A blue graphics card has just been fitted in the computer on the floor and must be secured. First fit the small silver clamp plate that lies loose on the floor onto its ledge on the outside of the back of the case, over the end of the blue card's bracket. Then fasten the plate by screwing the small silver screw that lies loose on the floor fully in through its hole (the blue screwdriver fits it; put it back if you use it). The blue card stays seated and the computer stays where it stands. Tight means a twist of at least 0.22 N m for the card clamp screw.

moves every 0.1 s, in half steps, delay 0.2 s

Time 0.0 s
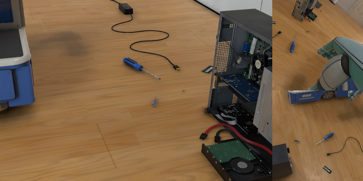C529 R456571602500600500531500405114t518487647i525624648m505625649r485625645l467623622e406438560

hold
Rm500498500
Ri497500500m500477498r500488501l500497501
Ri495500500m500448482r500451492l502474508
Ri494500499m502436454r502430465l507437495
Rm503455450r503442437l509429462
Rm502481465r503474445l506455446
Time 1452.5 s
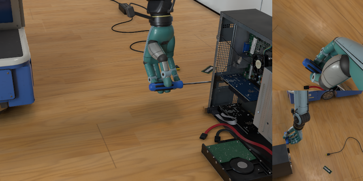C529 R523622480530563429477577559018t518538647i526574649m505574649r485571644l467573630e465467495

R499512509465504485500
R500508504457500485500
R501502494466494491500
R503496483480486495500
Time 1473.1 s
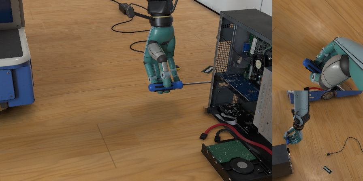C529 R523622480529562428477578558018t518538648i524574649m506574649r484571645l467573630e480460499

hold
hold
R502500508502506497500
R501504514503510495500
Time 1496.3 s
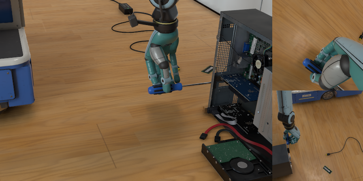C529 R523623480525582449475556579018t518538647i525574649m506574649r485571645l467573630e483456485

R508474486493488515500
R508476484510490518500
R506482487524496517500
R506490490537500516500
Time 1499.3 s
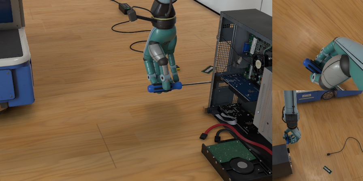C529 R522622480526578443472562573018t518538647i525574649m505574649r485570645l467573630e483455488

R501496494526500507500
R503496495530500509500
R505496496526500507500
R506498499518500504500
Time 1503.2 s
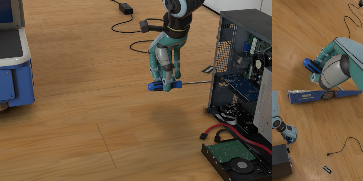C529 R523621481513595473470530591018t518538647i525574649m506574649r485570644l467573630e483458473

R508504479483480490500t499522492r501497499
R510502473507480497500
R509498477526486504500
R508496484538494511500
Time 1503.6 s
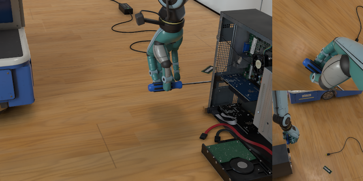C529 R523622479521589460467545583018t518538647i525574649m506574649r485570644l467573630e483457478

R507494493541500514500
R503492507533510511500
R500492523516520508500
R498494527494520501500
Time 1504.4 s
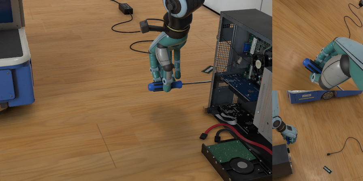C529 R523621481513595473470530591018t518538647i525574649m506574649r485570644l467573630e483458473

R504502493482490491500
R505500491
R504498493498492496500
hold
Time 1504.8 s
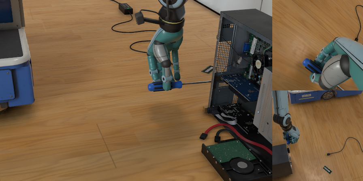C529 R523622480519589459470545584018t518538647i525574649m506574649r485570644l467573630e483456479

hold
hold
hold
R503504507500504496500
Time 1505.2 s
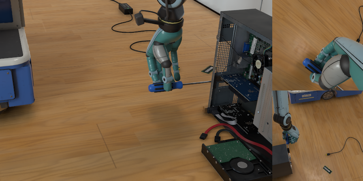C529 R523621480521589459468546583018t518538647i525574649m506574649r485570644l467573630e483456479

R502508508504508493500
R501508506517508496500
R503502499529504502500
R506498494540502508500
R508494491543498510500
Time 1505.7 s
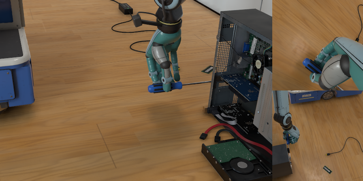C529 R523623481521590461472543585018t518538647i525574649m506574649r485570644l467573630e483457477

R512486484533492515500
R514476478515486518500
R512478481491486511500
R508486491471490501500
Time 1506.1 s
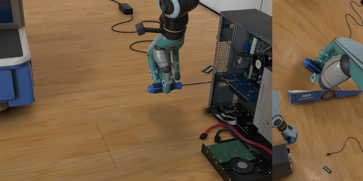C529 R523622480515597480468524592018t519538647i525574649m506574649r485570644l467573630e482461468

R504494500460494492500
R502500508457496485500
R500510507469498481500
R500518504488500478500
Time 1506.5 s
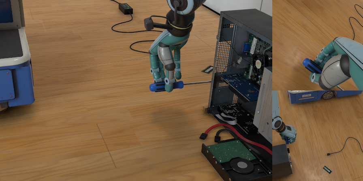C529 R524620478515594469462535586018t518538647i525574649m506574649r485570644l467573630e483458474

R501516498510500487500
R503508495527500498500
R505500491538500507500
R506494494542500512500
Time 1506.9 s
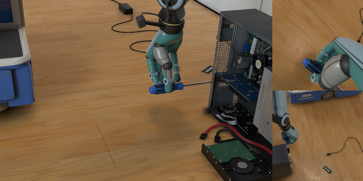C529 R523622478523590463466543583018t518538647i525574649m506574649r485570644l467573630e483457475

R507484504530508516500
R504478517515514518500
R502478520490514513500
R501486517473510502500t498522493r500498499
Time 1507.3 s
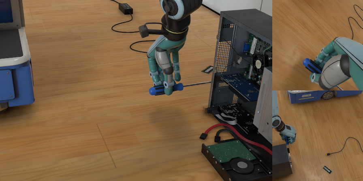C529 R523622479516597480465525590018t519538647i525574649m506574649r485570644l467573630e482461468

R501494514461504495500
R501500510458500488500
R502506504469496486500
R502508497483492485500
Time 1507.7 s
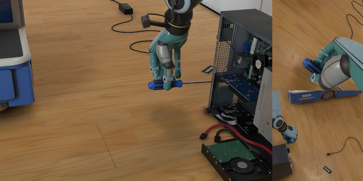C529 R523620481513594467469535588018t518538648i525573649m506573649r485570644l467573630e483457476

R504506493493492489500
hold
hold
hold
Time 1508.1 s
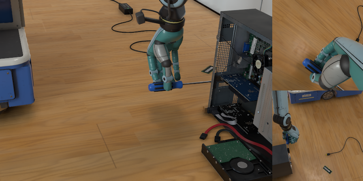C529 R523621480520589459469546583018t518538648i525573649m506573649r485570644l467573630e483456479

hold
R503492507498504503500
R504486509500506507500
R503486507512508512500
R504488500525506513500
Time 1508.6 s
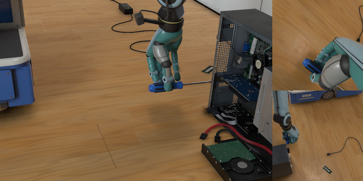C529 R523621480520589458469546583018t518538648i525573649m506573649r485570644l467573630e483456479

R506492494538504514500
R505496491543500510500
R507506485538492500500
R506518478523486489500
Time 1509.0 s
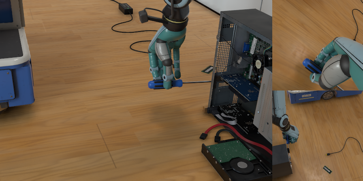C529 R523620481512594468468534589018t518538648i525573649m506573649r485570644l467573630e483458473

R504520482502488482500
R502516492479492480500
R501508503464496482500
R501500510457500485500
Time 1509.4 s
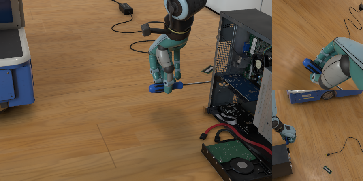C529 R523622479517596480465525590018t518538648i525573649m506573649r485570644l467573630e482460468

R501488517464508497500
R501476524479514508500
R503476518501514514500
R504480509520508517500
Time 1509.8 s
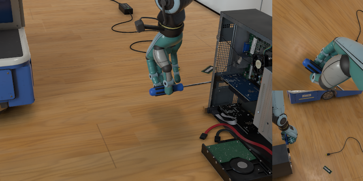C529 R523622479522590461467544584018t518538648i525573649m506573649r485570644l467573630e483457478

R506488499535506515500
R505494491542502512500
R507506485537494501500
R506518478523486489500
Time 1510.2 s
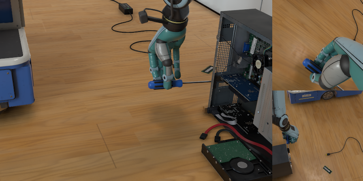C529 R523620481512594469468534589018t518538648i525573649m506573649r485570644l467573630e483458473

R504520482502486482500t498523492m499494497r500499500
R502514492479490480500
R502508501464496482500
R502502508457500485500
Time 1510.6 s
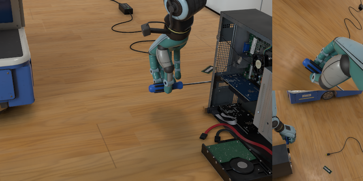C529 R523622479517596480465525590018t518538648i525573649m505573648r485570644l467573630e482460468

R501488517464508497500
R501476524479514508500
R503474518501514514500
R504480509520510517500
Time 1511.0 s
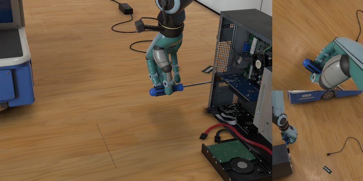C529 R523622479522590462467544584018t518538648i524573649m504574648r485571644l467573630e483457478

R506488499535506515500
R506494494542502512500
R505506496537502501500
R504516498523502489500
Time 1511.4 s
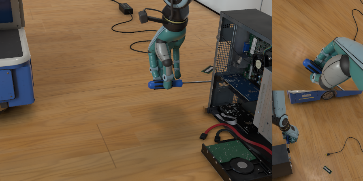C529 R523620481512594469468534589018t517538648i524573649m504574648r485571644l467573630e482458473

R501520503501502484500
R500514504478500482500
R500506507463500484500
R502500508457500485500
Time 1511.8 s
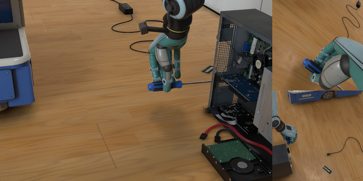C529 R523622481515597479470525592018t517538648i524573649m504574648r485571644l467573630e482460470

R505494503466496493500
R508490495477492500500
R507488493489492503500
hold
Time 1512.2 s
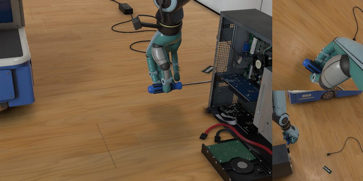C529 R523622481521590461472544585018t517538648i524573649m504574648r485571644l467573630e483456478

hold
hold
hold
R502500508499504497500
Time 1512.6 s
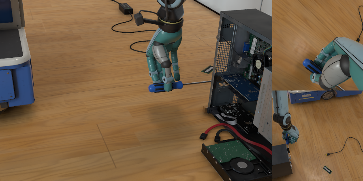C529 R523621480521589459469546583018t517538648i524573649m504574648r485571644l467573630e483456479

R501502514502510497500
R500500512514510499500
R502498504527506505500
R505496496540502508500
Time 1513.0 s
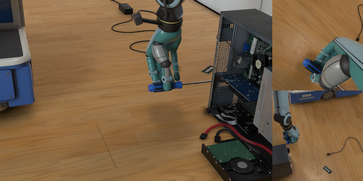C529 R522622481520589459472545585018t517538648i524573649m504574648r485571644l467573630e483456479

R508494491545498511500
R512490481535490512500
R513488471517480510500
R513490475493480503500
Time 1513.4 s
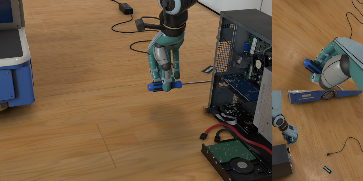C529 R523622481515596478470526592018t517538648i524573649m504574648r485571644l467573630e482459470

R508494486474486496500
R504498500461494490500
R501500510457498485500
R498504522467510485500
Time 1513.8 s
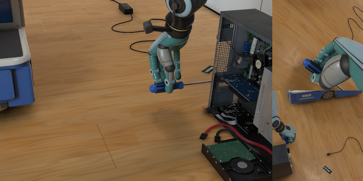C529 R524621478516595472462532587018t517538648i524573649m504574648r485571644l467573630e482459471

R494506532485518486500
R496504526506520494500
R500500512525512501500
R504496500538506507500t500523492i500485494m501494498e502518440
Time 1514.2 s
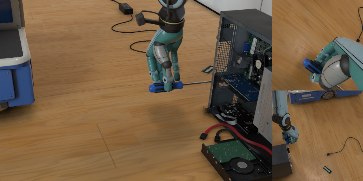C529 R523622481520589460470544585018t517538648i524573649m504574648r485571644l467573630e482456479

R507496493543500510500
R510492483533490511500
R512488472517480510500
R511490474495480504500
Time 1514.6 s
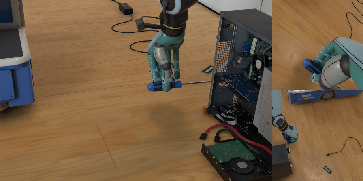C529 R523622481514596477470526592018t518538648i525573648m505574648r485571644l467573630e482459470

R507494485476486497500
R503498499462492489500
R499500509457498485500
R496504521467510485500
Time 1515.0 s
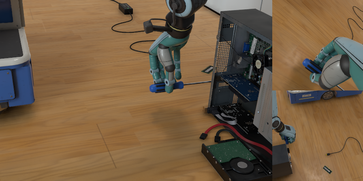C529 R524621478516595472462532587018t518538648i525573648m505574648r485571644l467573630e483459471

R494508532484520488500
R496506526506520494500
R499502513525512501500
R503498499538504507500
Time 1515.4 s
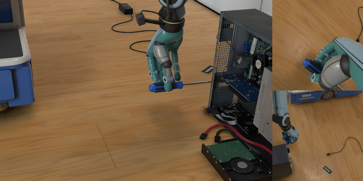C529 R523622481520589460471544585018t518538648i525573648m505574648r485571644l467573630e483456479

R506494494543500510500
R508486491533496515500
R509480489516494517500
R509482494493494512500
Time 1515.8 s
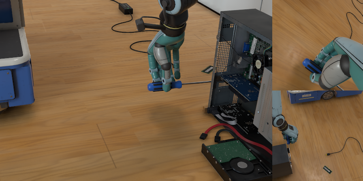C529 R523621481514596477470526592018t518538648i525573648m505574648r485571644l467573630e482459470

R506488499473496502500
R501496506461496495500
R500500507458496488500
R501506506470496484500
